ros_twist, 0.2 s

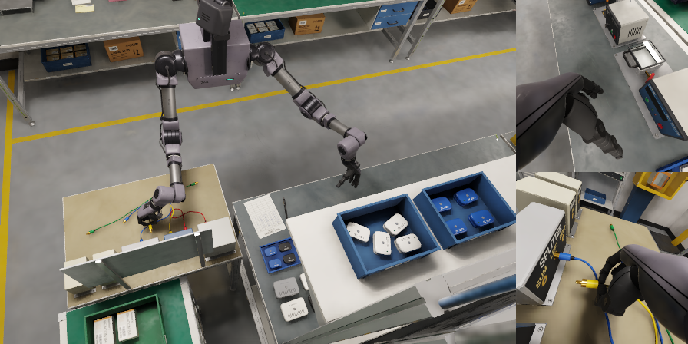R 572 -429 45, 28 3 -96, -26 -96 -10, 0, tips 16 37 108, 21 51 109, 5 45 63, -12 43 55, -28 40 51. L 645 511 225, 43 -35 -83, 9 -90 42, 96, tips 15 12 123, 26 -106 124, 5 -106 125, -16 -106 122, -40 -102 103. Base. Camera 1245 -206 1561, -48 20 -85, 25 96 9

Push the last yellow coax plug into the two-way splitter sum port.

right_twist: {linear: {x: 0.055, y: 0.010, z: -0.023}, angular: {x: 0.02, y: 0.01, z: 0.18}}
right_gripper: {position: 0.000}
right_thumb: {thumb_x: 0.000, thumb_y: 0.000, thumb_z: 0.000}
right_index: {index_x: 0.000, index_y: 0.000, index_z: 0.000}
right_middle: {middle_x: 0.000, middle_y: 0.000, middle_z: 0.000}
right_ring: {ring_x: 0.000, ring_y: 0.000, ring_z: 0.000}
right_little: {little_x: 0.000, little_y: 0.000, little_z: 0.000}
left_twist: {linear: {x: 0.000, y: 0.000, z: 0.000}, angular: {x: 0.00, y: 0.00, z: 0.00}}
left_gripper: {position: 0.096}
left_thumb: {thumb_x: 0.000, thumb_y: 0.000, thumb_z: 0.000}
left_index: {index_x: 0.000, index_y: 0.000, index_z: 0.000}
left_middle: {middle_x: 0.000, middle_y: 0.000, middle_z: 0.000}
left_ring: {ring_x: 0.000, ring_y: 0.000, ring_z: 0.000}
left_little: {little_x: 0.000, little_y: 0.000, little_z: 0.000}
cmd_vel: {linear: {x: 0.000, y: 0.000}, angular: {z: 0.00}}
